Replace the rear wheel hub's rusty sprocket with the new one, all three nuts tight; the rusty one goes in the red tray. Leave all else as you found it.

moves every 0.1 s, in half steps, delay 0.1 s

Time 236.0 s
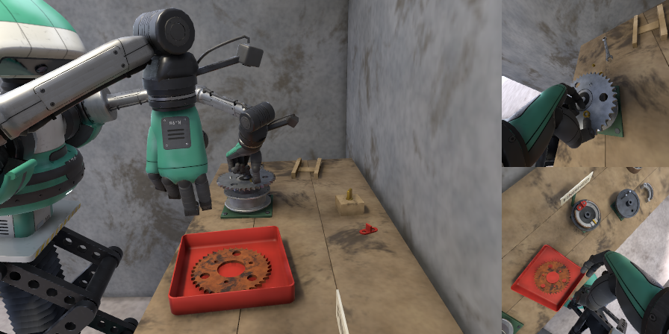C519 R479549373493576564507564424039t516519624i524574625m506573625r490540566l478539560e412526321 L495587471500600500542500409010t517471606i518435608m507457574r490460566l478461560e442523499

L500500500500522500500t500495500i500505500
L500498502500520500500e498486509
L500498502500512500500i500505500
L500498500500510500500t500503500i500505500
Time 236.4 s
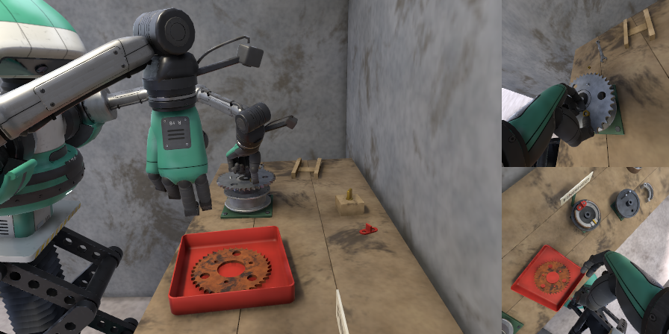C519 R479549373493576564506564424039t516519624i524574625m506573625r490540566l478539560e412526321 L495587471500600500531500405004t517467607i518440608m507457574r490460566l478461560e441521501

L498500500500516500500i500505500
L498500502500536500500t500502500i500501500
L500500502500560500500t501497499i501502498m500500499r500500499l501500499
L500500502500586500500t501493497i501505496m500500497r500500497l501500497e485466552
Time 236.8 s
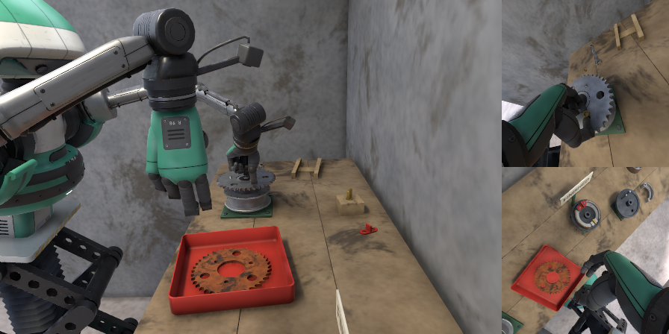C519 R479549373493576564507564424039t516519624i524574625m506573625r490540566l478539560e412526321 L495587471500600500519500402005t517470607i518443608m507457574r490460566l478461560e441520503

L500500502500604500500t501492497i501507496
L500500502500614502500m500500497r500500497l501500497e469462581
L500500502500616502500t500493497i501508496m500500497r500500497l501499497
L500500500500616500500m500500497e458482589
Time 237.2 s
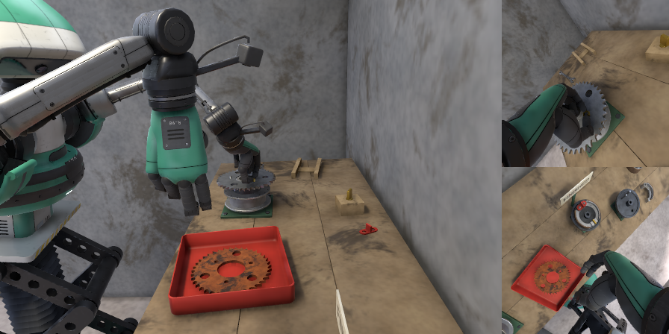C519 R479549373493576564507565424039t516519624i524574625m506573625r490540566l478539560e412526321 L496587471500600500444500417002t518467606i518442608m507457571r490460562l479461556e435512520

L500500500500616500500i502509496m500500497r500500497l500500498
L500502498500616500500m500500497r500500497l500500498e453504584
L500502498500614500500
L500502498500606500500t502494497m500500497r500499498l500499498e458514562
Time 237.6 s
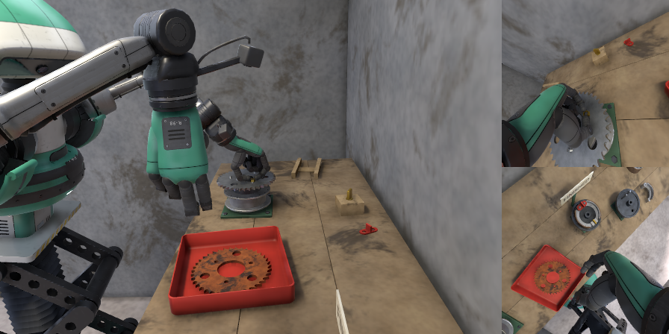C519 R479549373493576564506565424039t516519624i524574625m506573625r490540566l478539560e412527321 L497586472500600500401500484001t517466606i519442608m507457567r491460559l479460553e426512538

L498502498498596500500
L497502497498588500500
L497502497498584500500i501509495m500499498r499499499l500499499
L497502497500580500500
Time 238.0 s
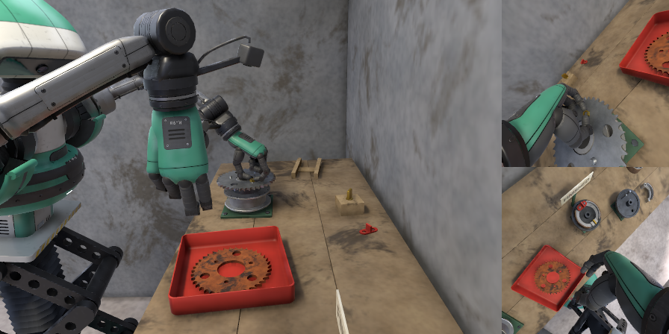C519 R479549373493576564506564424039t516519624i524574625m506573625r490540566l478539560e412526321 L497586471500600500413500549001t517465606i519442609m507457564r491459557l479460552e421517545

L499502496500582500500e510568508
L499500496500588502500t502495498m500499499r500498499l500499500e518588498
L497502497498594502500e530590479
L497502497498602502500
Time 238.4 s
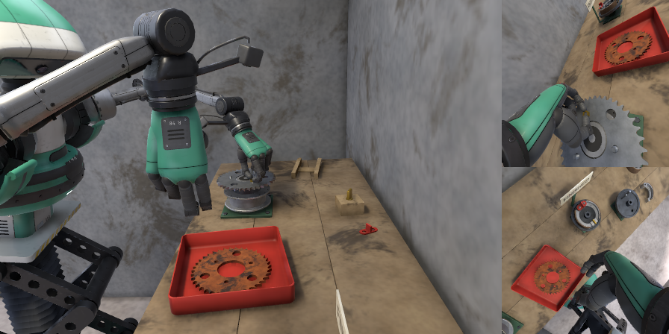C519 R479549373493576564506564424039t516519624i524574625m506573625r490540566l478539560e412527321 L497587471501600501447500585002t517466606i519442609m507455563r490458556l478459551e423527546

L498502498500610502500
L498502498500616502500
L496502499500614500500e561506394
L496502499500600500500
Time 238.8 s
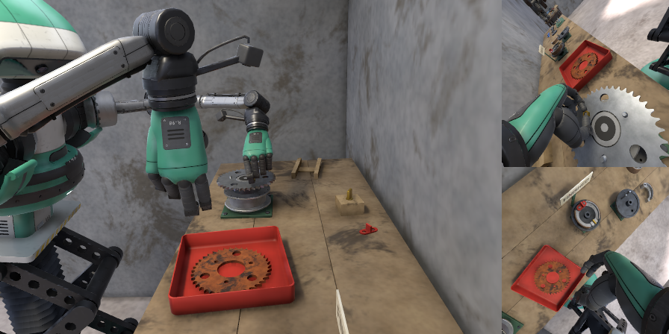C519 R479549373494576564506564424039t516519624i524574625m506573625r490540566l478539560e412526321 L497587471500600500529500596002t517466606i519442608m507455562r490457556l478458551e435537528

L496500501500578500500e536486412
L496500501500546502500
hold
hold
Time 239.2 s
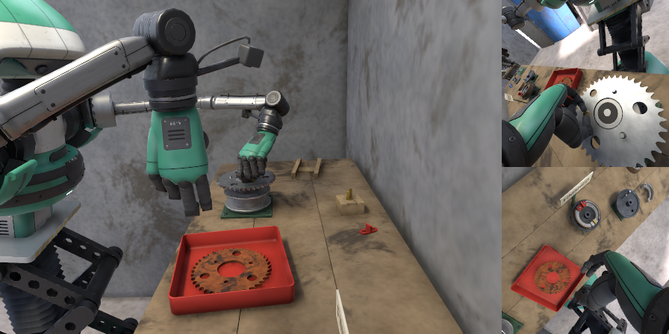C519 R479550373493576564506564424039t516519624i524574625m506573625r490540566l478539560e412526321 L497587470500600499569501572003t517466606i519443608m507455562r490457556l478458551e440535516

hold
L498500502502496500500t501497499i501504498
L498500502502492500500t501500500i500501500
L498500502500474500500t500501500i500499500
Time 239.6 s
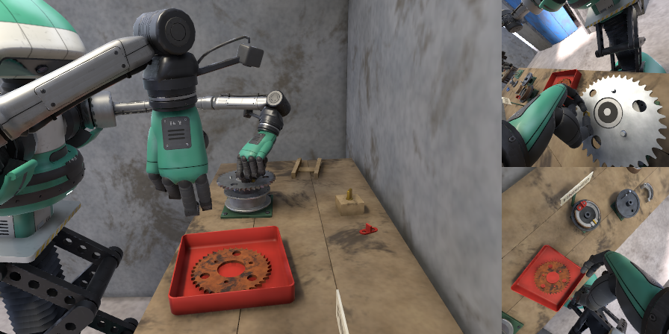C519 R479549373493576564506564424039t516519624i524574625m506573625r490540566l478539560e412526321 L497587470500600500568500573003t517466607i519443608m507455562r490457556l478458551e440535516

L500502502500450500500t500502500i500498500
L501502504500418500500t500503500i500497500
L500500502500392500500t500504500i499497500e445494611
L498498502498380498500t500504500i499494499m500501504r500502503l501502502
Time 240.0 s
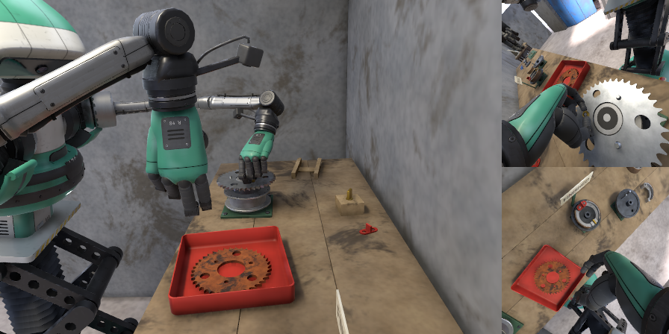C519 R479549373493576564507565424039t516519624i524574625m506573625r490540566l478539560e412526321 L497587471500600501533499594006t518469607i519440608m507455562r490457556l478458551e433536532

L498498502498378498500t500501500i499494499m500502507r500503504l500501503e436470592
L498498500498390498500i500497500m500501508r500502506l501502506e447456565
L500496500498402498500m500500507l500501504
L500498500498410498500i500501500m499500505e472448523
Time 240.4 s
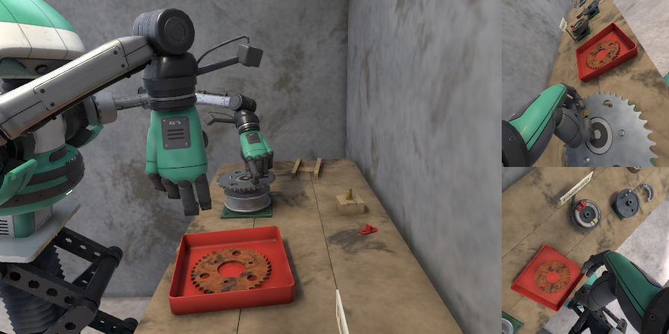C519 R479549373493576564507565424039t516519624i524574625m506573625r490540566l478539560e412526321 L497587471500600501456499590010t518471607i518435608m507457570r490460561l479460556e423528546

L498500500498414500500r500500502l500500502
L498498500498416500500r500500502e494446493
L498498500500412500500m500500501r500500502
L498498500500406500500r500500502l500500501e516460470
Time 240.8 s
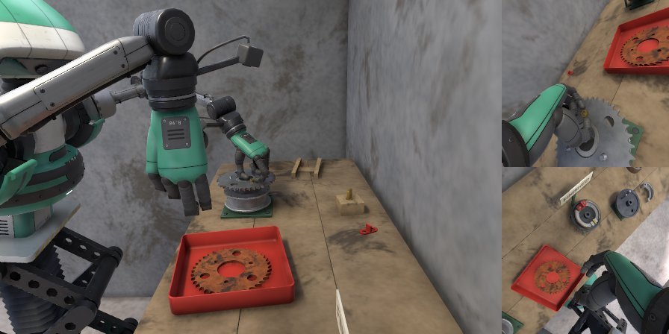C519 R479549373493576564507564424039t516519624i524574625m506573625r490540566l478539560e412526321 L496587471499600500413500549010t518471607i518435608m506457574r490460564l478460558e421518545

L498500500500398500500r500500502
L500500502502390498500
L498500500502382500500l501500501e552488421
L498498500502376500500
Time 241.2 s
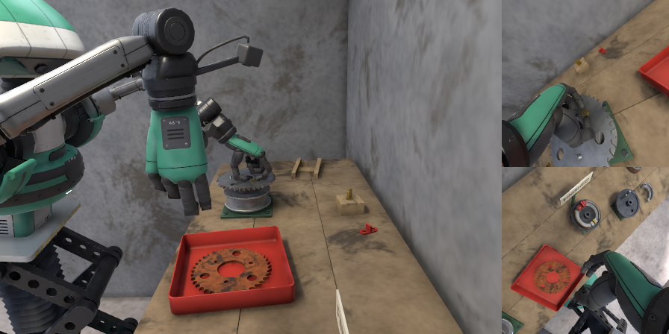C519 R479549373493576564507564424039t516519624i524574625m506573625r490540566l478539560e412526321 L496587472500600500402500480009t518471606i518435608m506457574r490460566l478460559e429514535

L498496498500376500500e552500401
L497498497500376500500
L497500497500376502500e540522401
L495500497500376502500l500501500
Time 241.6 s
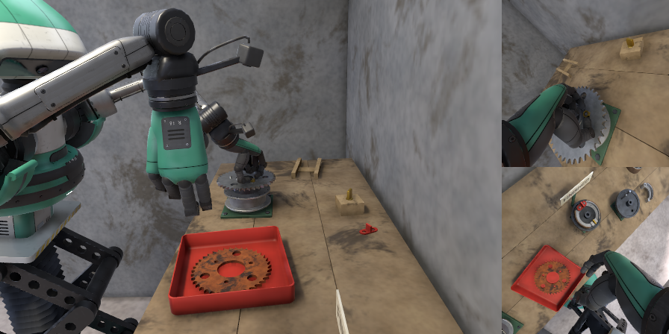C519 R479549373494576564507564424039t516519624i524574625m506573625r490540566l478539560e412527321 L496587471501600499451500413009t518471606i518435608m506457574r490460566l479460560e438516516

L497500497500378502500
L497502497500394502500e517534427
L497502497500416502500e507516439
L498498498500450500500
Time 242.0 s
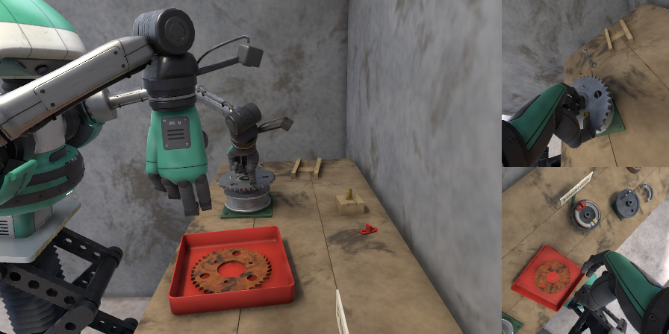C519 R479549373493576564506564424039t516519624i524574625m506573625r490540566l478539560e412526321 L496587471500600500528500404009t518471606i518435608m506457574r490460566l479461560e442522500

hold
hold
hold
hold
